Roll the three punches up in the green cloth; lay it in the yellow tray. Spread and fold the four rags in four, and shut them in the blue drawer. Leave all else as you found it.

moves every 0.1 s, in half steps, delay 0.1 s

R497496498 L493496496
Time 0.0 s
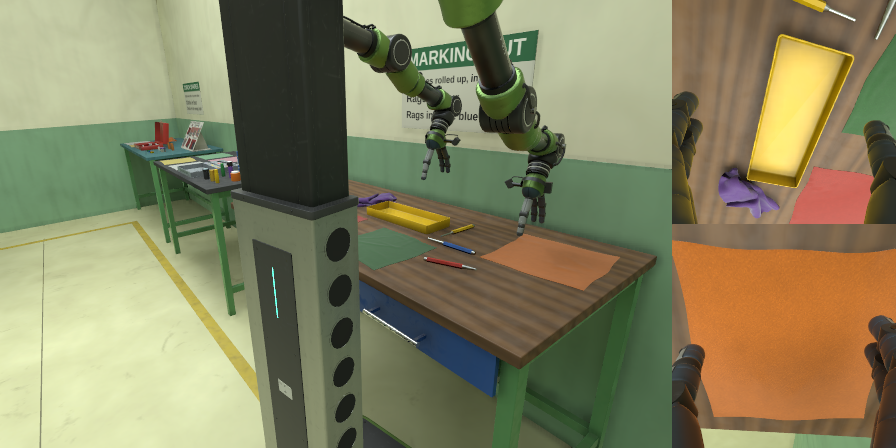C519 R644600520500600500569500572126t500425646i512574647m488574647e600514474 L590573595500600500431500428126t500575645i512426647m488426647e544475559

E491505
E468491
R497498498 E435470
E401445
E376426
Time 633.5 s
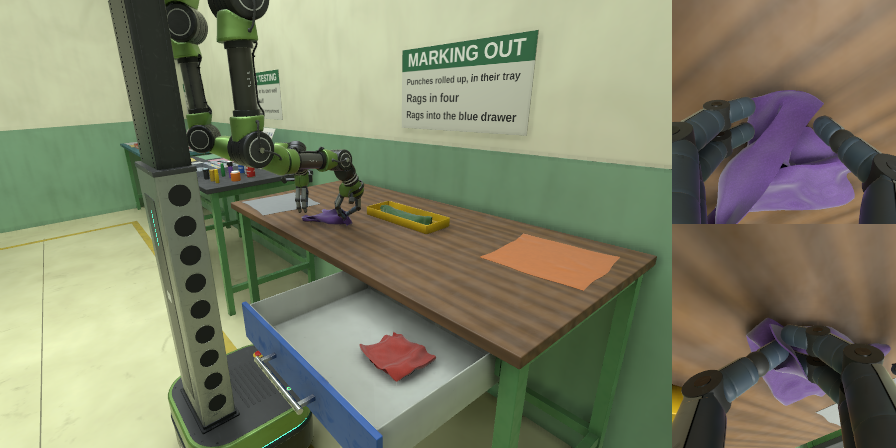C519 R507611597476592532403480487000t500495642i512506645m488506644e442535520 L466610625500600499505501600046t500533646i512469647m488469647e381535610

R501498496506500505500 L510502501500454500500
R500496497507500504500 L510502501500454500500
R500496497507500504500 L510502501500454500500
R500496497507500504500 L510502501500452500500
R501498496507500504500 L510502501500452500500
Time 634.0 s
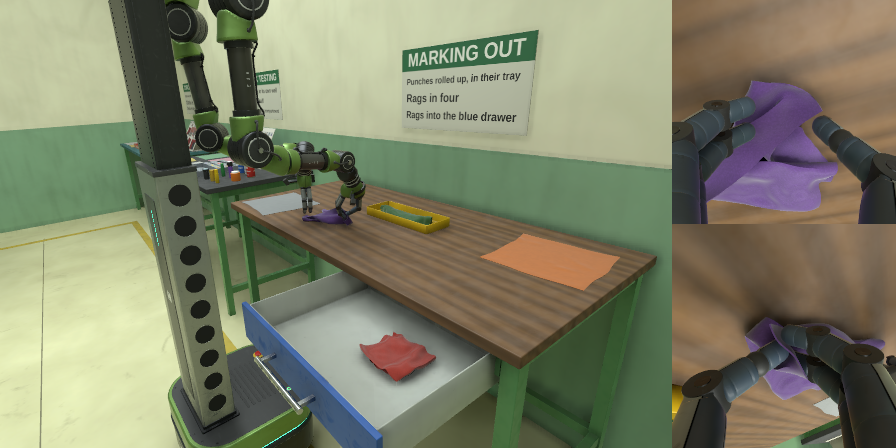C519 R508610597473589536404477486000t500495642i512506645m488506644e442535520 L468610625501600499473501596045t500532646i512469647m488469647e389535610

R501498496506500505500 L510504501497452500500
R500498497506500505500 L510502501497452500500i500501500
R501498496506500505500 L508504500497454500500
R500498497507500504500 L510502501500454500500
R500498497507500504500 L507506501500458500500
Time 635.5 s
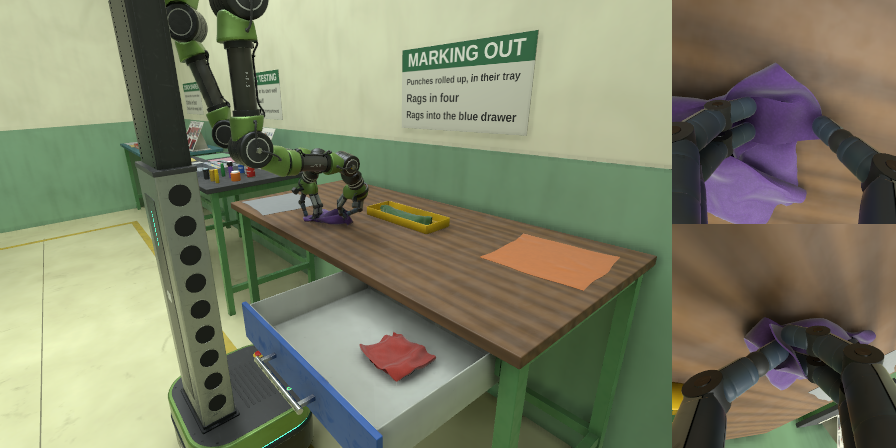C519 R508610596469585542405473484000t500495642i512506645m488506644e442535520 L472618625502600498431503573045t500532646i512470647m488469647e402532611

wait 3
L499500499
L499502499
L499504499
hold
hold
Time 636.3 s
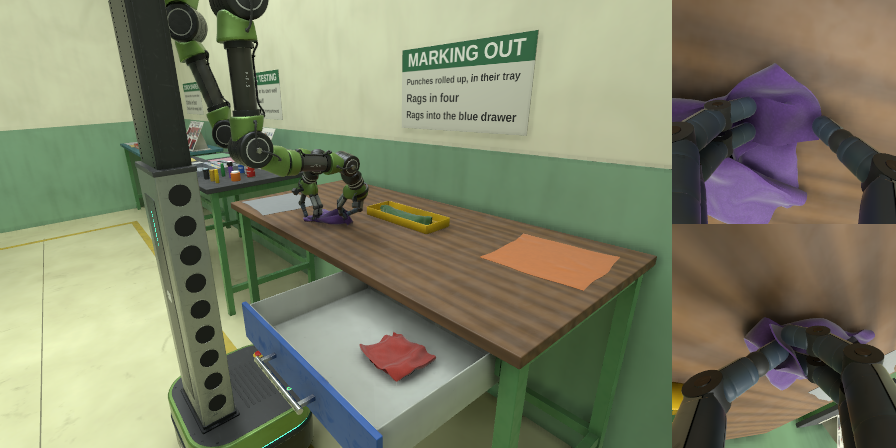C519 R508610596469585542405473484000t500495642i512506645m488506644e442535520 L472619625502600498431503573045t500532646i512470647m488470647e402532611

hold
L499502499t500497499i500502500m500502500
Lt500492498i500505499m500505499
L500504497t500486497i500510498m500510498
L500504497t500481494i500515496m500515496
L501502496t500482494i500516496m500517496
L500502497t500488496m500513497
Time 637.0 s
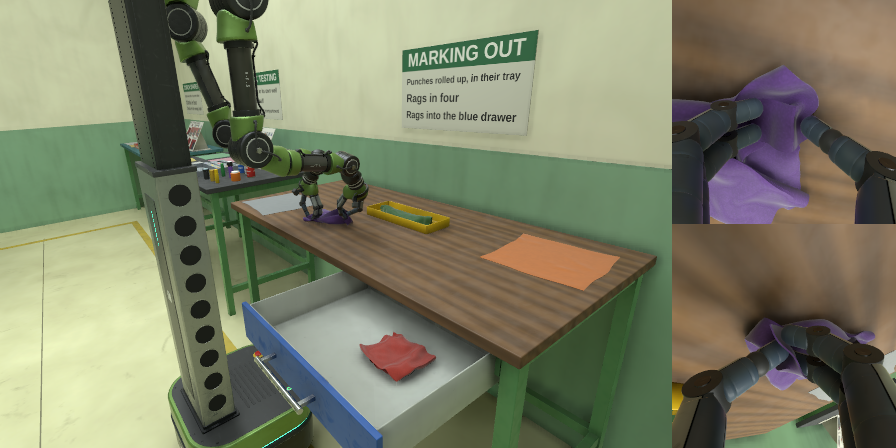C519 R508610596469585542405473484000t500495642i512506645m488506644e442535520 L472619625502600498431503573019t500516642i512480644m488479645e403532611

L501502496t500495500i500507500m500508499
L501502496t500501502i500502501m500502501
L501502496t500504504i500500502m500500502
L501502496t500504503i500498502m500499502
L501504496t500504503m500498502
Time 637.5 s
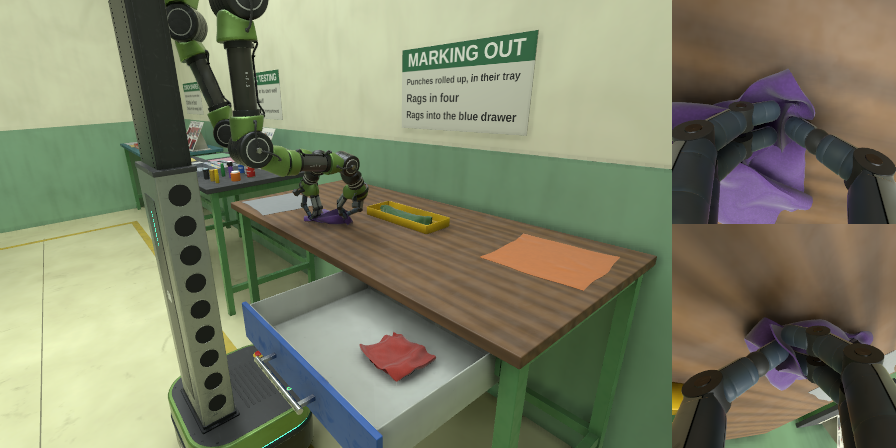C519 R508610596469585542405473484000t500495642i512506645m488506644e442535520 L473619624502600498431503573005t500511642i512488644m488488643e404532610

R499498499 L501504496t500505502i500496502m500496502
L503504494t500504502i500497502
Lt500500501i500500501m500498502
L504504496t500495499i500503500m500502500
Lt500490496i500506498m500506498
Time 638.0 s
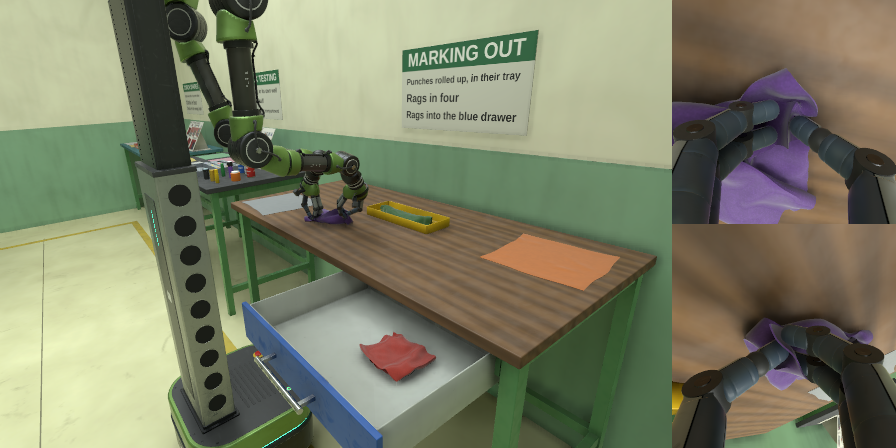C519 R508610596469585542405473484000t500495642i512506645m488506644e442535520 L474619623502600498431502573008t500513644i512488645m488488644e404531610

L503502494t500485493i500511496m500510496
L501502496m500509497
L501502496t500488494i500510496m500510496
L501502496t500487494i500510496
L501502496m500510496
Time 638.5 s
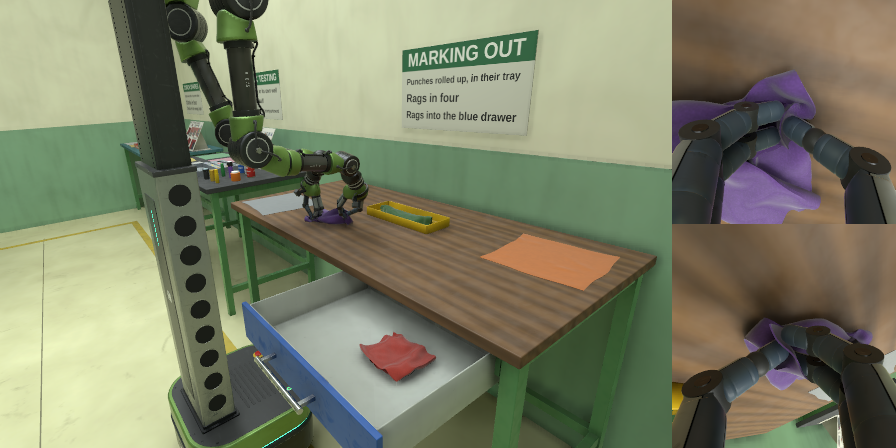C519 R508610596469585542405473484000t500495642i512506645m488506644e442535520 L474619623502600498431503573000t500508641i512492644m488491644e405531610

L501504496i500511496
L501504496m500511496
hold
L500502497
Lt500486493i500511495
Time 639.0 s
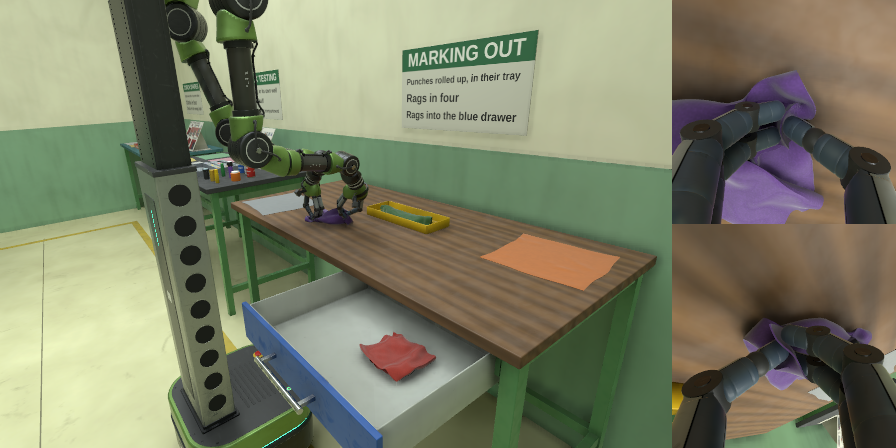C519 R508610596469585542405473484000t500495642i512506645m488506644e442535520 L475619622502600498431503573000t500508642i512492644m488491644e406531610

hold
L499504499
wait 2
L499500499
R497496500 L499496499
R497494500 L499488499
R497490500 L499480501499500499500
R496484502497500497500 L496472504496506496500
R495476506494502495500 L493466507490512493500
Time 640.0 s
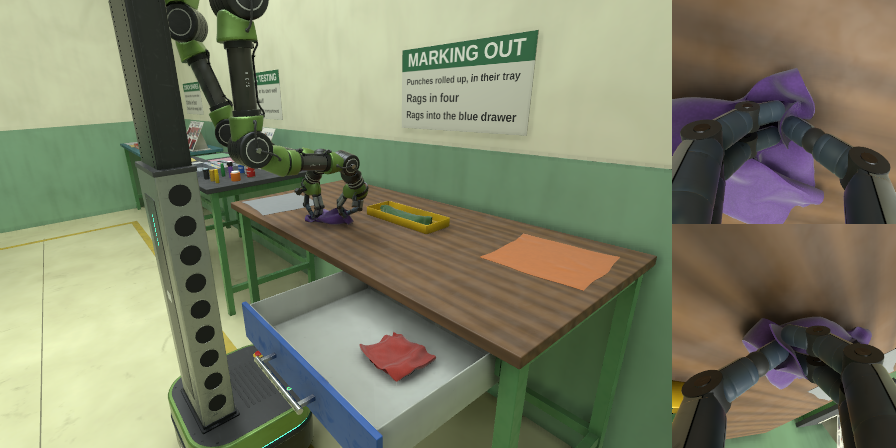C519 R508609596469585542405473484000t500495642i512506645m488506644e441535519 L475617622502600497432504573000t500507642i512492644m488491644e404531610

R492468509491500492500 L491460510487518488500
R489464512488500492500 L489458512484524485500
R488460513487500491500 L488456513483526483500m500512495
R489460512487500491500 L488456513483526482500
R491464510488500492500 L489460512485524484500
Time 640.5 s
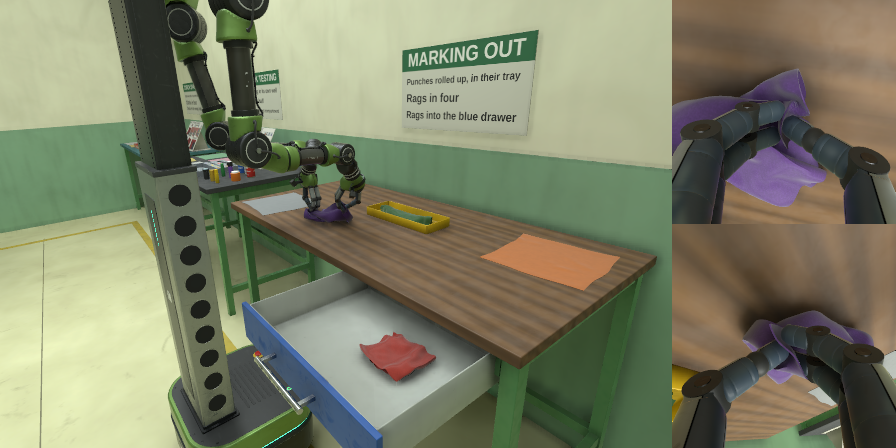C519 R507602598474590535404477486000t500495642i512506645m488506644e441535518 L474609624511598486444517581000t500507642i512492644m488491644e393534611

R493472507490500493500 L489468509488518487500
R495482506 L495480506494512492500
L496490502497506495500
hold
R499498499
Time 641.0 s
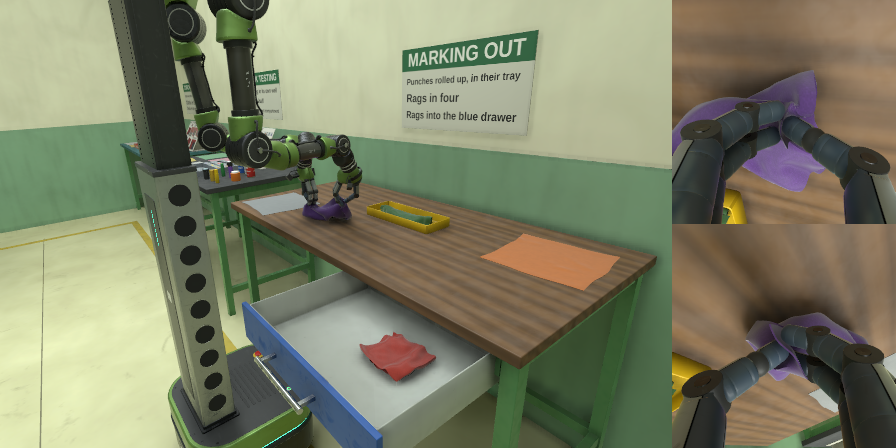C519 R506598599477592531403480488000t500495642i512506645m488506644e441535518 L473605625515597480453525585000t500507642i512492644m488491644e388535611

hold
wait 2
R496490499500498497500 L496488502501502499500
R492478500500496494500 L496476504500504497500
R486460501498494490500 L493454510501508493500
R480444501498492487500 L492438515501512490500
